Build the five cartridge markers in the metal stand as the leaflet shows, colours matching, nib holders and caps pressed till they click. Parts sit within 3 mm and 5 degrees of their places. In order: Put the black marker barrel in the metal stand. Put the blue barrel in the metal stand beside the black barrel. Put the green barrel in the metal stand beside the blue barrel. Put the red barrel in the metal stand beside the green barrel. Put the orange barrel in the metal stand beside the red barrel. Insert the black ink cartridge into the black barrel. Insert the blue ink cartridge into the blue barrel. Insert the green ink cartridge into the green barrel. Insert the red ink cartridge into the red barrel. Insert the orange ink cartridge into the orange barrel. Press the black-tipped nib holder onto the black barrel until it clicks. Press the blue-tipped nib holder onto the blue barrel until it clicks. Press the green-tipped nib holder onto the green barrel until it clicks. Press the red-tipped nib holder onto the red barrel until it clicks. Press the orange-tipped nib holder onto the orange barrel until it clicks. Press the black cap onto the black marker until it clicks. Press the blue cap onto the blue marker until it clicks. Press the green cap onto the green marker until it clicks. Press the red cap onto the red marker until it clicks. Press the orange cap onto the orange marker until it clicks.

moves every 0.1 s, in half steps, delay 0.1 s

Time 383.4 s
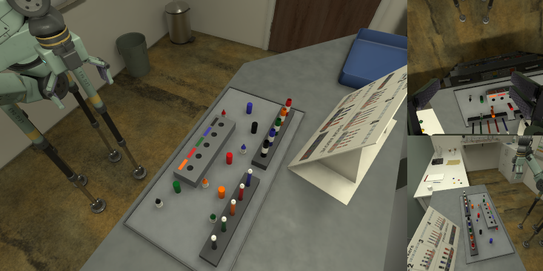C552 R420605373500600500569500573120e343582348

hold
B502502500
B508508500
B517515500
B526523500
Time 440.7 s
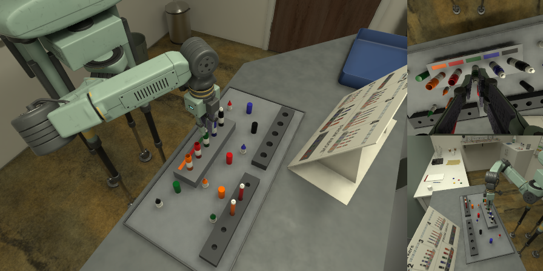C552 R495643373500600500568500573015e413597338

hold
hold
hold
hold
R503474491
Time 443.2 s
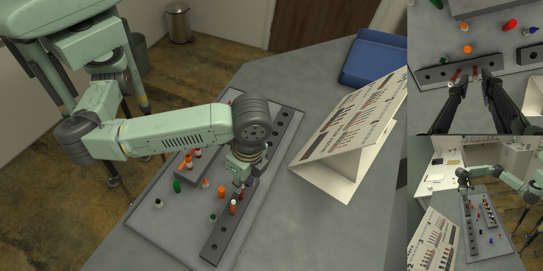C552 R518644327500600500568500573025e431604336

R500506500500500500500
hold
R500500500
hold
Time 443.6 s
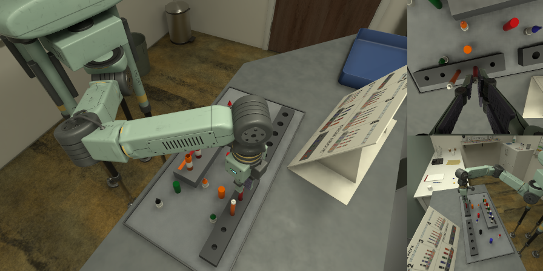C552 R518645327500600500569500573010e431605336

hold
hold
hold
R500472500
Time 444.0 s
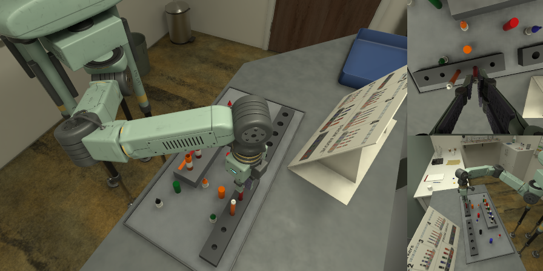C552 R519645327500600500569500573009e431605336

R500444500
R497418503
R493410508
R476420528
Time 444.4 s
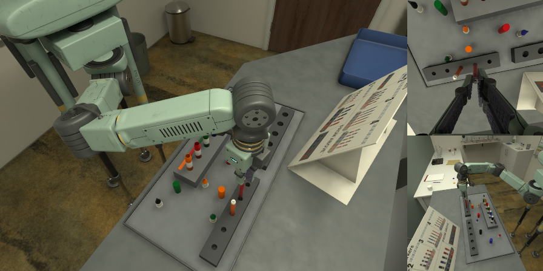C552 R518632328500600500569500573009e433600338

R460436550
R446460562
R438476572e437478504
R435484575
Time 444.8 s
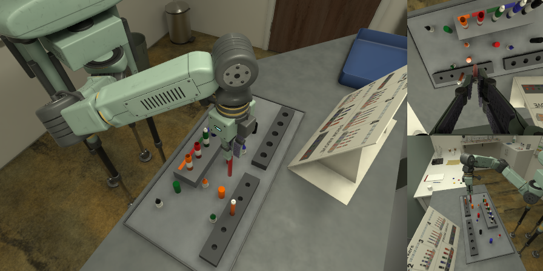C552 R509621338500600499569500573009e427593340

R437486576
R437488576
R437488574
R446496562e455492508
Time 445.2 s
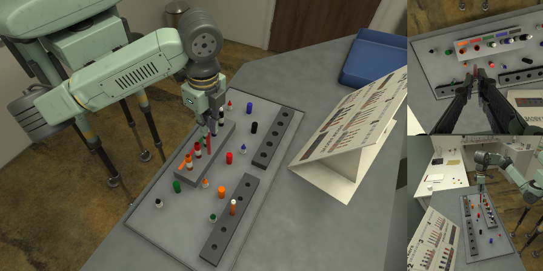C552 R495618354500600499569500573009e414590341

R462506544e466496506
R479508525
hold
hold
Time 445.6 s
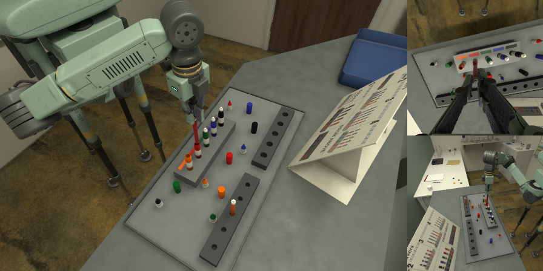C552 R488618363500600500569500573009e407588342

hold
R500502500
R498508499
R498518499
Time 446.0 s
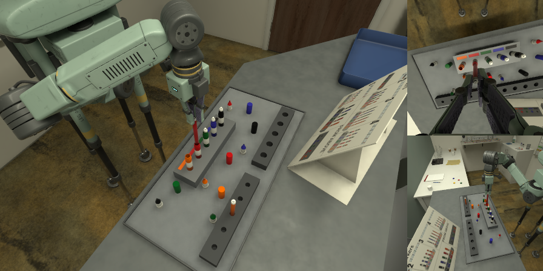C552 R488618362500600500569500573009e407589342

R500530500
R502548501
R500564500
R500572500
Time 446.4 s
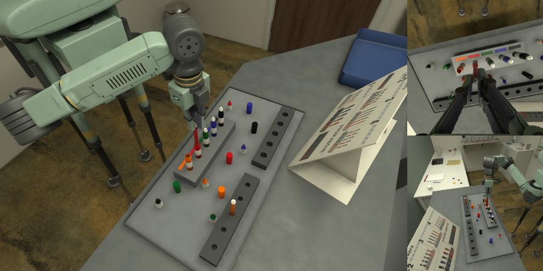C552 R488627362500600500569500573009e406592341

R500570500e489526490
R500560500
R500544500
R500524500
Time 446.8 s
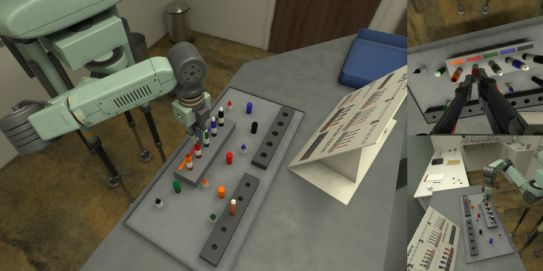C552 R488640362500600500569500573009e404598338

R500512500500500500516
hold
R500504500
hold
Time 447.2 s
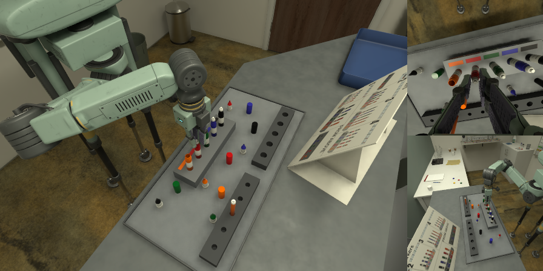C552 R488643362500600500569500573019e404599338

hold
hold
R503472491
R512450477
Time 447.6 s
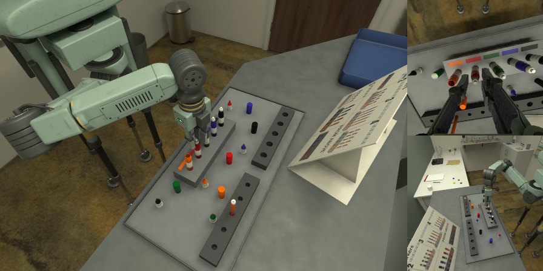C552 R488643362500600500569500573025e404600337

R525450451
R537466428
R544486413
R547500410
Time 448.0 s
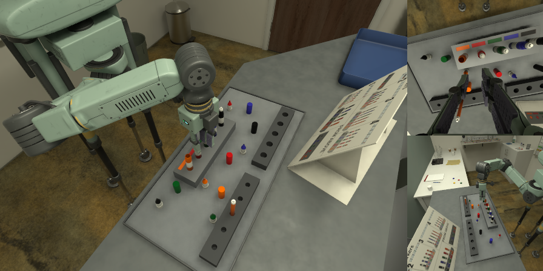C552 R495633350500600501569500573025e408597338

R548510408e540508494
R548514406
R548518408
R547520410
